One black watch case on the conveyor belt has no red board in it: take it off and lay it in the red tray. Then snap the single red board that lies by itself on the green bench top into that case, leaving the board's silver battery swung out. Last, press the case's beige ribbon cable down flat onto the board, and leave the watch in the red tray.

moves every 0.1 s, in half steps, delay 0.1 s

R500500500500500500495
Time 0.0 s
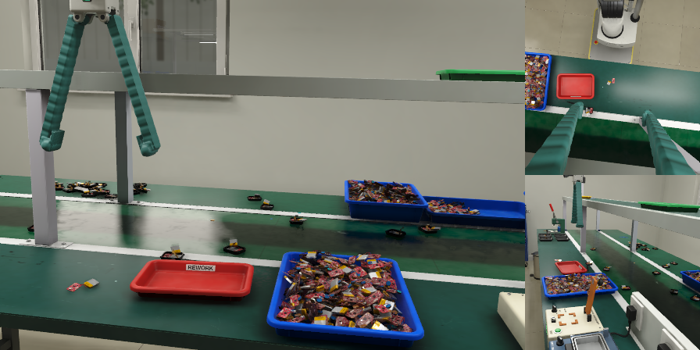C511 R417539500500600500401500517190e412434372

R502502497497496500500
R508506493497492500486
R511510488494486501500
R516512482492480501473
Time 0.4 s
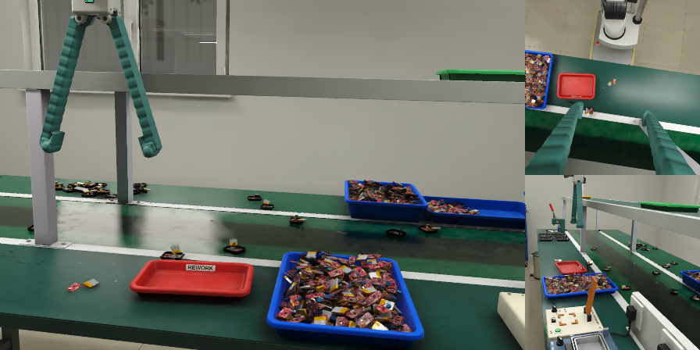C511 R418540499500600499401500513188e412434372

R523516479488474499500
R530518472487470498472
R535520469487468498500
R539522467484466498474
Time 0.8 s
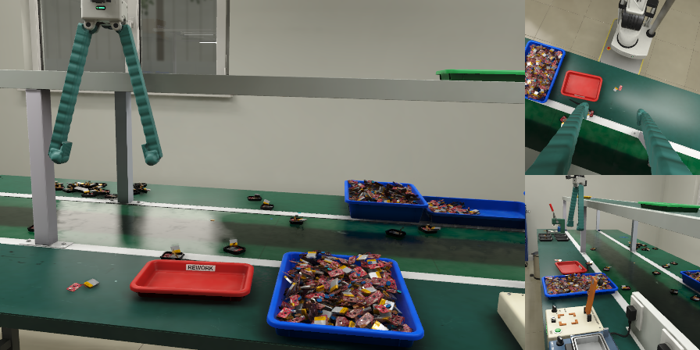C511 R423543494501600491400500493154e413435375

R542524466485464497500
R545524466486462495477
R550520465488462493500
R552522469486462492475
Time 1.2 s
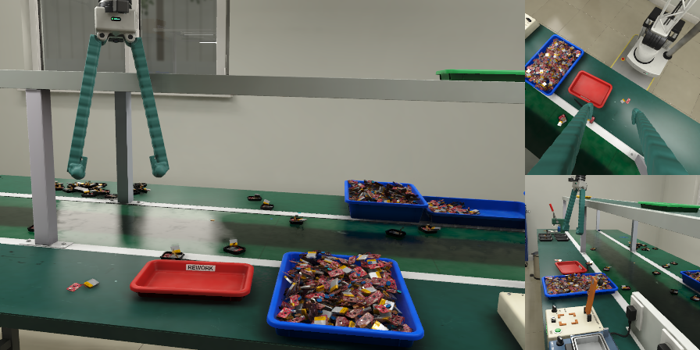C511 R432548487506598482406500467124e414435378

R554522470486464492500
R557520472487464491476
R560518475488464489500
R560518479487462488474
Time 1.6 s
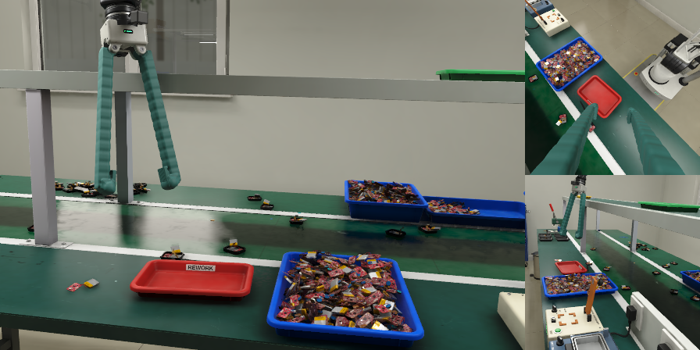C511 R444552481516596476418499443093e414436379

R562518483488462486500
R565516488488464486500
R570514489489466485500
R572516496490464483500
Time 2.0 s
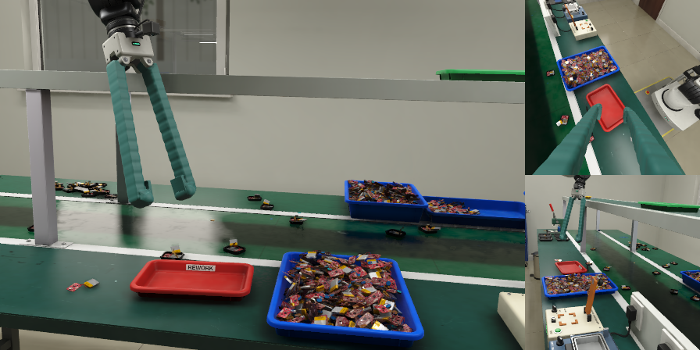C511 R457556477530592474435499424071e414436379

R572514500491464481500
R572512506491464481500
R576512511493466480500
R578512515494466478500
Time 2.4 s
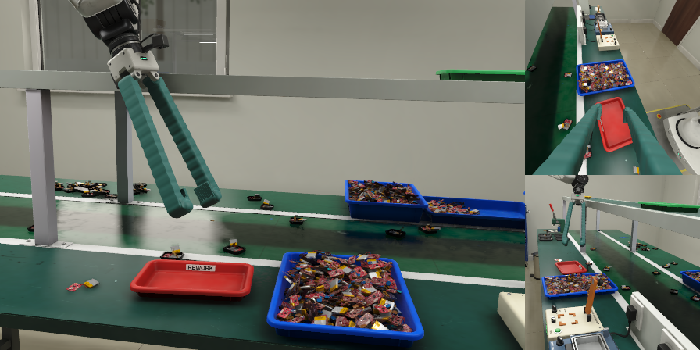C511 R472559477547585477456499410071e413435378

R579510521495466476500
R580510526495466476500
R581510532496466478500
R585512537498466476500
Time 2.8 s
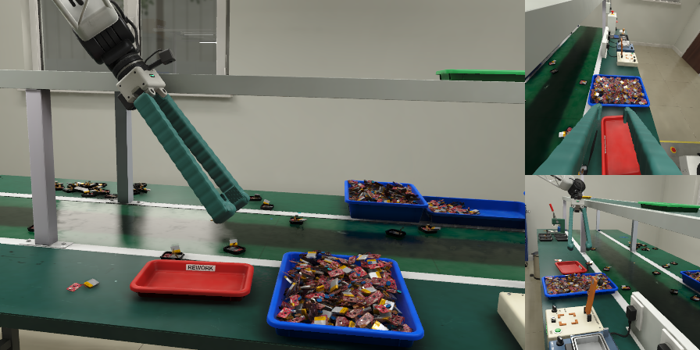C511 R489561481563576485479499402071e413435377

R585510542500466476500
R588512549503466475500
R592512554503466475500
R592512560503466475500
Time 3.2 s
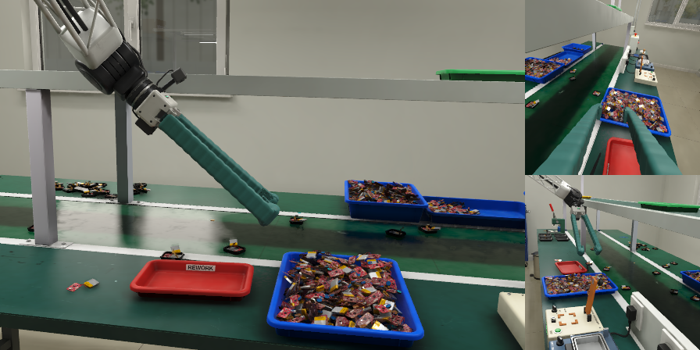C511 R508564490576564501502499400071e414435376

R593514566505466476500
R593514570508468479500
R590516570509470481500
R589514572509470481500
